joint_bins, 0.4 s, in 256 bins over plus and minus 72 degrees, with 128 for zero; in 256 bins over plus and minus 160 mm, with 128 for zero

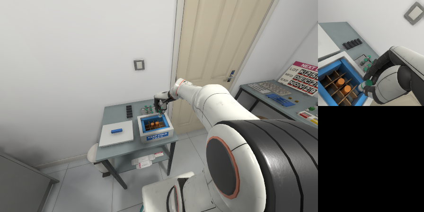R joints 14 -10 124 26 42 -68, 550 -17 190, 5 3 -100, 94 32 5, 11, tips 21 49 177, 34 81 178, 9 81 178, -15 60 80, -31 60 72. Torso joints 494. Base. Camera 22 134 710, 73 -20 -65, -26 -97 0

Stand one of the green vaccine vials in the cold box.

129 126 135 131 121 132 0 128 128 128 128 128 128 128 128 128 128 128 128 128 128 128 128 128 128 128
